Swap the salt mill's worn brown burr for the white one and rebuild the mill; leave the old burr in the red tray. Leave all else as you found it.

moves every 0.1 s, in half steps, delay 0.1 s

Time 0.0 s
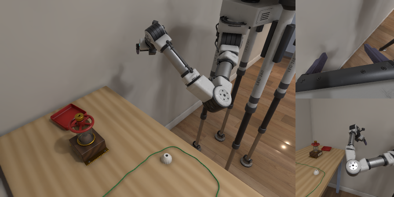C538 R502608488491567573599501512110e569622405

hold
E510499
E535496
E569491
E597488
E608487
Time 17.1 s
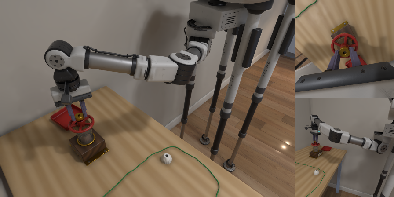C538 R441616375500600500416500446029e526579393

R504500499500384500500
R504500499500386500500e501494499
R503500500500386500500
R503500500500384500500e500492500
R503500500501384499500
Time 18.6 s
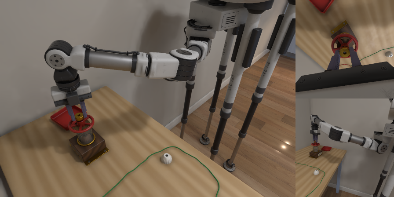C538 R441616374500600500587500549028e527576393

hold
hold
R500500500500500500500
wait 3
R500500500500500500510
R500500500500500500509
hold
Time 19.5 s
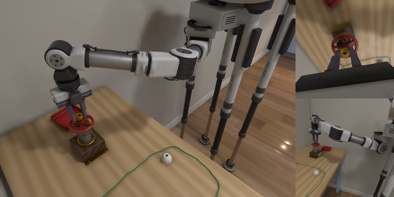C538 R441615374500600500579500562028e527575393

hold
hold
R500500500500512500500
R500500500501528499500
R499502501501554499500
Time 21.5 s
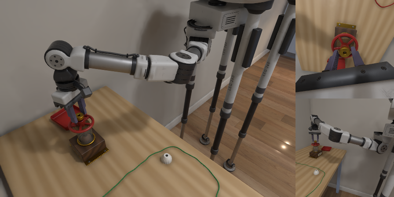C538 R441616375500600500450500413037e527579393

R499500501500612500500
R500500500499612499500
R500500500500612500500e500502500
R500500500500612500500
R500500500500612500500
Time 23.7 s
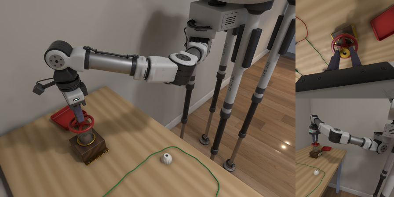C538 R441616374500600500438500578029e526580393

R500500500500384500500
R500500500500384500500e503496500
R499500501500384500500
R499500501500384500500e501496501
R499500501500384500500
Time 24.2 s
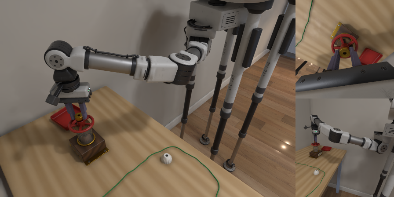C538 R441616374500600500401500488029e526580393

R500500500500384500500e504492501
R500500500499384501500
R499500501499386501500
R499500501500386500500e500500500
R499500501500384500500
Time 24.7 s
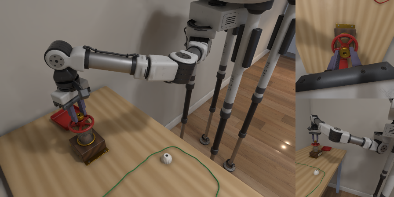C538 R441616374500600500459500409029e526579393

R499500501499384501500e503494500
R500500500499384501500
R500500500500384500500e504492501
R500500500500384500500
R500502500500386500500
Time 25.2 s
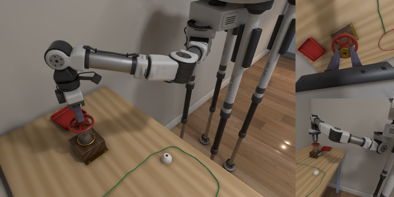C538 R441616375500600500557500418029e527578393

R499502501500386500500e501496501
R500502500500384500500
R500502500500384500500
R500502500500384500500e503494500
R500502500500384500500
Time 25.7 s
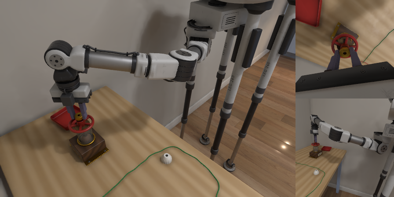C538 R441615375500600500600500506029e527577393

R500502500500412500500
R500502500500458500500
hold
R500502500500498500500
hold
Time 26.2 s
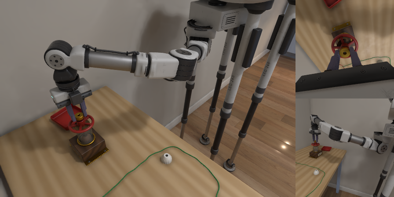C538 R441615375500600500579500561029e527576393

hold
R500502500500502500510
R500502500500502500508
hold
hold
hold
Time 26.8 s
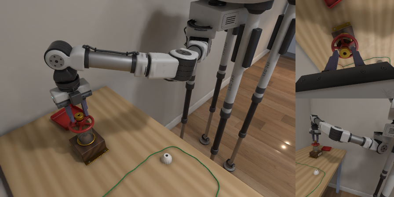C538 R441616375500600500579500562037e527576393

R500500500500528500500e504494501
R500500500500572500500
R500498500500604500500
R500498500500614500500e499506499
R500500500500616500500
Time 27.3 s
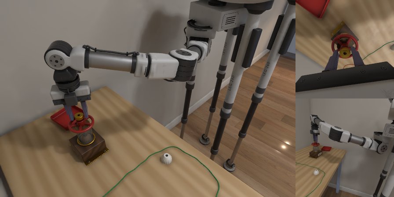C538 R441616375500600500599500513037e527577393

R500500500500616500500e500502500
R500502500500616500500
R500500500500616500500e500502500
R500500500500616500500
R500498500499616499500
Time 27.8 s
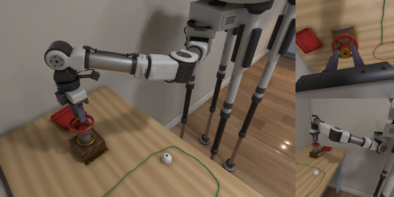C538 R441616375500600501562501422037e527578393

R500500500499614499500e501500501
R500500500500614500500
R500500500500616500500
R500500500500616500500e499504499
R500500500500616500500
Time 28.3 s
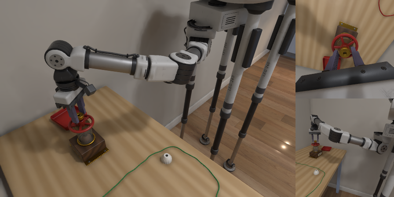C538 R441616375500600500465500406037e527579393

R500500500500616500500e500498500
R500502500500616500500
R500500500500614500500
R500500500500614500500e500498500
R500500500500616500500
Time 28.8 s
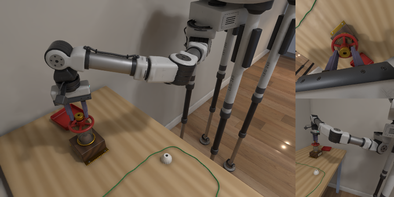C538 R441616375500600500402500481037e526580393

R500500500500616500500
R500500500500616500500e499506499
R500500500500616500500
R500498500500614500500e500498500
R500500500500586500500
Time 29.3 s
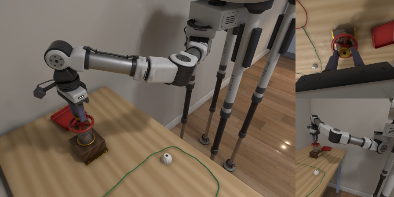C538 R441616375500600500433500574037e526580393

R499500499500542500500
R500500500500512500500
R500500500500500500481
hold
hold
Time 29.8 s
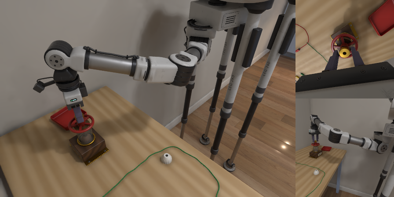C538 R441616375500600500457500590037e526580393

hold
hold
R500500500500472500500
R500500500500428500500e501494501
R500500500500396500500
